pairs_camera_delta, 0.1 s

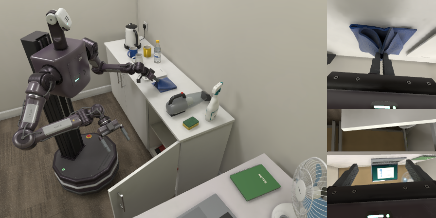R -236 184 1218, 55 83 -8, 73 -42 54, 110. L -49 -230 1830, 62 33 71, -47 -57 67, 6. Camera 1802, 2 -77 -64

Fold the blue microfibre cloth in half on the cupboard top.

R: position x=+0 y=+0 z=+0 rotation rx=+0.1 ry=+0.0 rz=+0.0 | L: position x=+8 y=-9 z=-1 grip=-2
